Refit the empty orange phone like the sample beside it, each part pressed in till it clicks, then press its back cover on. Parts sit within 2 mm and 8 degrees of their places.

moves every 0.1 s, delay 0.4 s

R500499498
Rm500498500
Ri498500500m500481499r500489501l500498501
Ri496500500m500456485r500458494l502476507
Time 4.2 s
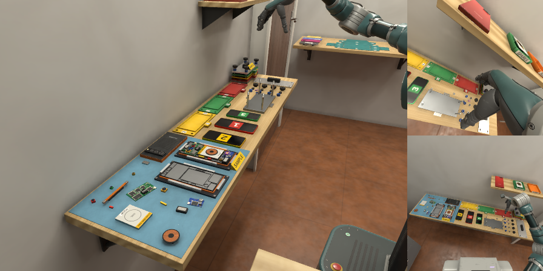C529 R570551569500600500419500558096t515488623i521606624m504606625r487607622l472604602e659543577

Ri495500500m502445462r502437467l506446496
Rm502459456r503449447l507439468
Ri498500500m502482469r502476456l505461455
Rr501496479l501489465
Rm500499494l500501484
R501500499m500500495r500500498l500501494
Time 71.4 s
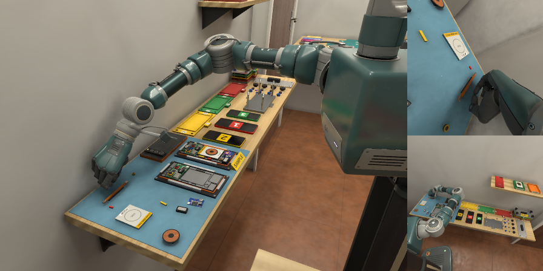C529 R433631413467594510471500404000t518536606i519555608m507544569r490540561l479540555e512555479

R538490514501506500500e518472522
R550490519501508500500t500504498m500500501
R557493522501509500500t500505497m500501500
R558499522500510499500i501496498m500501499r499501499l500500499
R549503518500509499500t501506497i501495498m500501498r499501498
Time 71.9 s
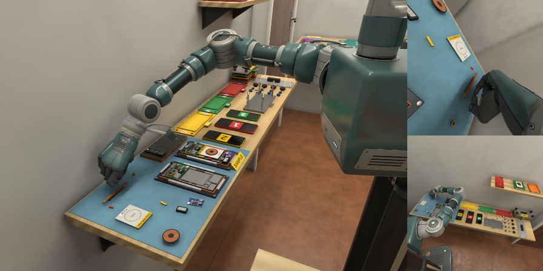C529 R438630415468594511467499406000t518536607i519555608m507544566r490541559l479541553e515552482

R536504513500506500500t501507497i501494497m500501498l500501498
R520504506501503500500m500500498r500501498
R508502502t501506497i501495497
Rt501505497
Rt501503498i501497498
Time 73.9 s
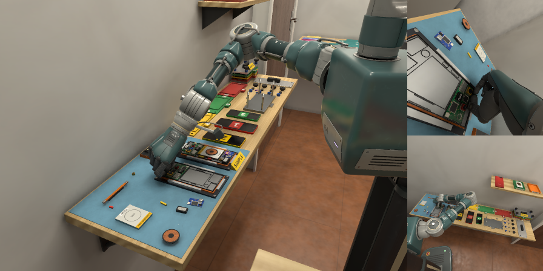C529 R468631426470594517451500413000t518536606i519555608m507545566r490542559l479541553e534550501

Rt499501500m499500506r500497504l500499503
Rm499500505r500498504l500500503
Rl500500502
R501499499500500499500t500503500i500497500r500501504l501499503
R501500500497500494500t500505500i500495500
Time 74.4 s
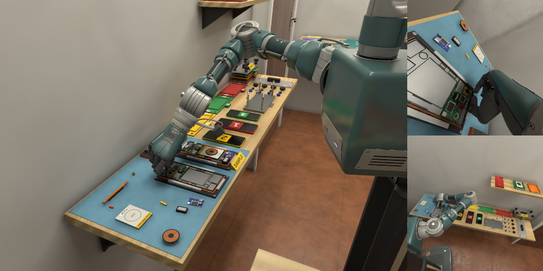C529 R468629426470594517451500413002t518534606i519558608m507544570r490541560l478541555e535549501

R500500502494500489500t500504500i500495500e499491499
R500501503492500486500i500495499
R500500502492500486500t500502500i500496499e499500499
R501500502492500486500t500503500
R502501501492500487500t500504500i500498500
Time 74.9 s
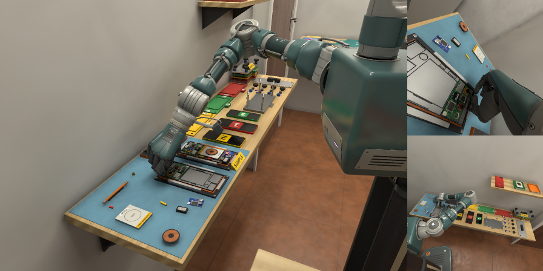C529 R469629426476596514451501413000t517538606i519556608m506543574r490540566l479539559e534548501

R499502499495500491500t501502498i501497498
R498504497t501505497i501494497m500500497r500500497l500500497
R501504498t500501498i500496498
R505505501500500500500m500500497r500500497
R504513502t501511493i502490494m500500497r500500497l500501498
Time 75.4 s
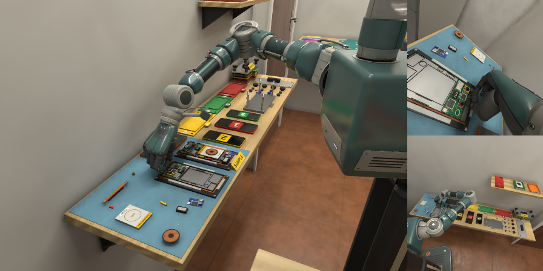C529 R469630428497600502451500413000t517541607i519553608m506543574r490540566l479539559e534549501

R501520502t503521486i504482487m500500497l500501498e496509498
R500520502t504524484i505480485m500500497r500500497l500501498e496507497
R501519502501500499500t504522487i504482488m500500497r500500497l500501498
Rt503519490i503484491m500500497l500501498
R501519503m500501498r500501498
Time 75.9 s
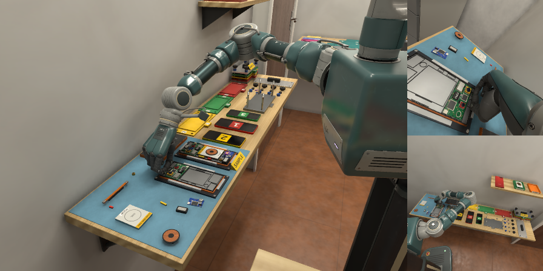C529 R469631427500600499451499413000t518540604i520550605m506544569r490540562l479540556e533550500

Rt503520490
R501517503t503520489i503483490r499501499
R501508502t503521489r499501499
R500498502i504482489m500500499l500500499
R501498500t504521487i504481488r500501499
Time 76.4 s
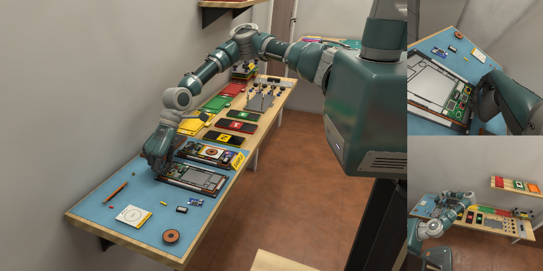C529 R469632427499600499451498413000t518540603i520551605m506544565r490541558l478541553e533551500

R502500497t504521485i504481485
R502501498t505523483i505480483
R501504502
Rt505524482i505479482m500500499r500501499
R501504502
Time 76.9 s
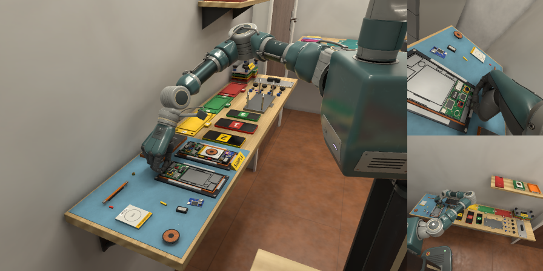C529 R468631428500600500451500413000t517541606i519550607m506545564r490542557l478541552e533550500

Rt505524481i505478481l500500499
Rt505525480
R501500499500500500500
Rm500501499
hold
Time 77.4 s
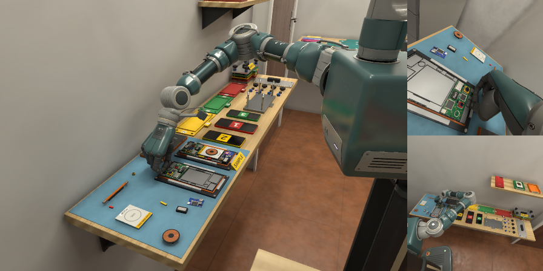C529 R468631428500600500451500413000t517541606i520551607m506544563r490543556l478541552e533551500

Rt505522483i505480483
Rm500500501
hold
Rt504520484i505482485m500500499r500501498l500501499
Rt503517487i504485488
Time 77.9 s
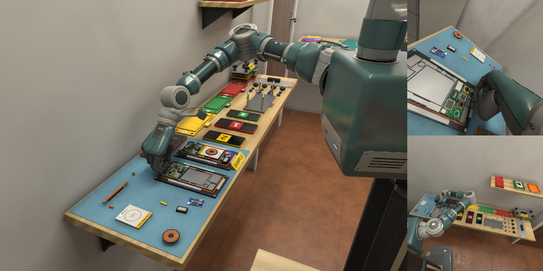C529 R468631428500600499451500413000t517542606i520551607m506545563r490543556l478541551e533551500

R502498499t502512490i503489491m500500499r500499500l501500500
R503495498t501502496i501500497m500499505r500496503l502497503
R503490498501497500500t500492499i499510500m500498510r500496507l501497507
R502485498501494501500t500490501i499512502m500499510r500499507
R500480499m500499507r500500505
R500476499500498500500t500496501i500503501m500500502
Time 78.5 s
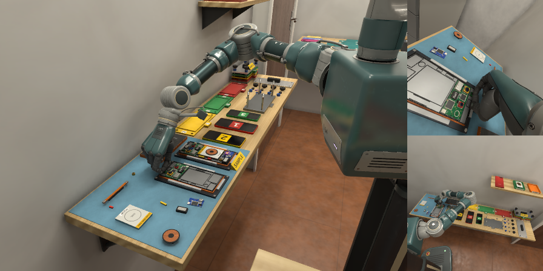C529 R468631428500600499451500413000t517541606i519550607m506545562r490543555l478542550e533550500

R501482499t500500501m500500502r500500502l500500502
Rt500501500i500499500r500500502
Rr500500502
Rt500501500i499499500r500500502l501500501
hold
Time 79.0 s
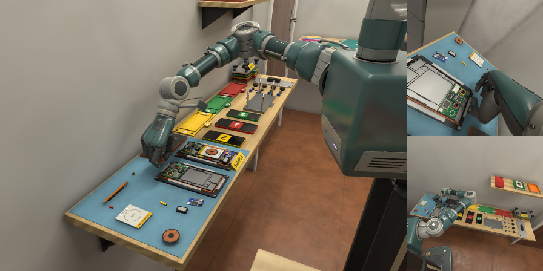C529 R468623428500600500456500410006t517532606i519562608m506543573r490540563l478539557e535548501

R501505499t500504500i500496500
R501511500i500496500e497502498
R501518501i500495500
R500520501i501495500
R501516500t501501500i501495500
Rt500498500i500499499
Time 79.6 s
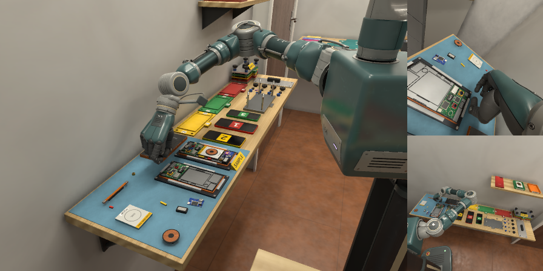C529 R469621427500600500456500410003t517534606i518560608m506543574r490540566l479539559e535548501

Rt501507496i501492495m500500498r500500498l500500499
Rt500502500i500498500m500501500r499500500l500500501
R501500499t500503501i500499501m500500501r500500501
R501502500t500502501m500500501r500500501l500500501
R502503499500501500500t500504500
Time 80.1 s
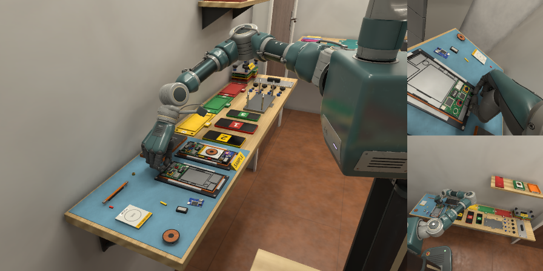C529 R468629428500600500456500410000t518537606i519553608m506543574r490540566l479539559e534551501

R500504498t501506497i501495497m500500499r500500499l500500499
R498505497t502512492i503488491m500500497r500500497l501500497
R500504499t501507496i502492495m500500497
R504504501t500501499i500498499m500500497r500500497l501501497
R504510502t501508495i502492495m500500497r500500497l501500497
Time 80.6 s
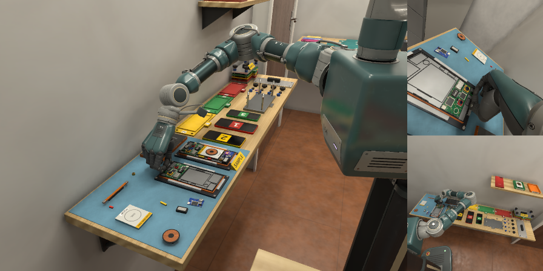C529 R469630428500600500456500410000t517540607i519552608m506543574r490540566l479539560e534551501

R501518501t503517488i504484488m500500497r500500497
R500519501t504524482i505478483m500500497r500500497l500500498
R501519502m500500497r500500497l500500498
Rt504524484i505478485m500500497l500500498
Rt503522486i504480487m500500497r500501498l500501498
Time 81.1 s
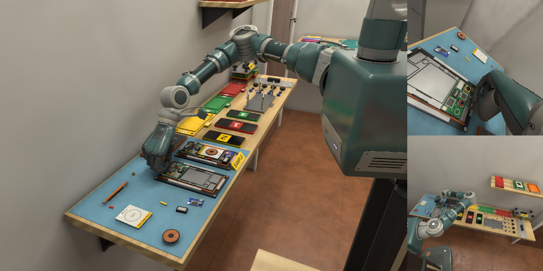C529 R469631428500600500456499410000t518541605i519551606m507544570r490540562l479539556e533552501

R502517503t503520489i504482489
R502509502t502518491i503484491m500501499
R501499502t502515493i503486493r499502500l500501500e502495501
R501498500t502514493i503487493m500500501e499494499
R502499498t502514492i503486492l500500501
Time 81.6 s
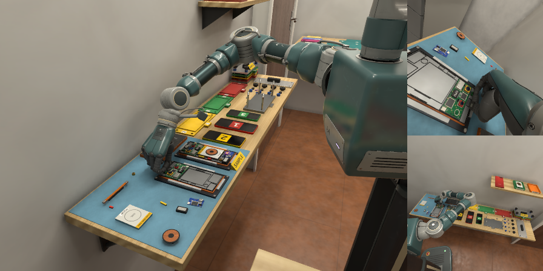C529 R468632428499600499456498410000t518540604i520551605m507544565r490540558l479540553e533553500

R502501499t502515491i503486491r500500501
R502503502t502516490i503486490m500500501
Rt503517489i504485489
hold
Rt503518488i504484488
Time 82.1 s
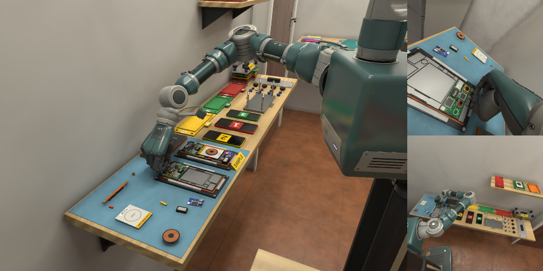C529 R468631428500600500456500410000t518540606i519550607m507544565r490542558l478541552e533551500

R501500499500500500500r500500499
Rt503518487m500501499
R501500499i504484487
Rt503518486l500501499
Ri504484486r500501499
